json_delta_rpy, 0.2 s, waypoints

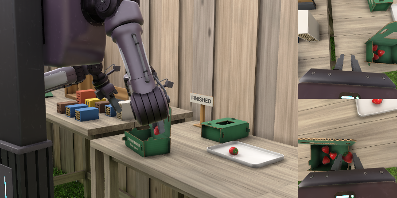R 375 -126 101, 29 -7 -95, -30 -96 -2, 33. L 427 137 131, 46 -20 -87, -40 -92 0, 22. Base. Camera -759 -1068 480, 74 65 -18, 66 -75 0

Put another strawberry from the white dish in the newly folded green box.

{"right": {"position": {"x": 23.7, "y": 27.1, "z": 0.8}, "rotation": {"roll": 0.3, "pitch": -0.7, "yaw": -4.7}, "grip": 0.29}, "left": {"position": {"x": -0.7, "y": 1.1, "z": 0.1}, "rotation": {"roll": 0.0, "pitch": -0.1, "yaw": 0.0}}, "base": {"forward": -0.3, "left": 0.0, "turn_left": 0.0}}
